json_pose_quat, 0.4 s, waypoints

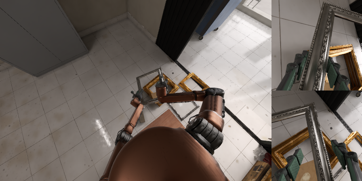R 563 -498 428, 36 -61 -71, -37 -79 50, 70. L 671 -309 216, 44 -62 -65, -37 -79 50, 44. Camera 372 -24 1274, 29 -21 -93, -57 -82 1
{"right": {"position": [0.563, -0.498, 0.428], "rotation": [0.302, 0.915, -0.123, 0.236], "gripper": 0.070}, "left": {"position": [0.671, -0.309, 0.216], "rotation": [0.310, 0.902, -0.105, 0.282], "gripper": 0.044}}

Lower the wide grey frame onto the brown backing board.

{"right": {"position": [0.566, -0.536, 0.372], "rotation": [0.303, 0.915, -0.123, 0.235], "gripper": 0.059}, "left": {"position": [0.671, -0.309, 0.217], "rotation": [0.315, 0.900, -0.103, 0.282], "gripper": 0.034}}
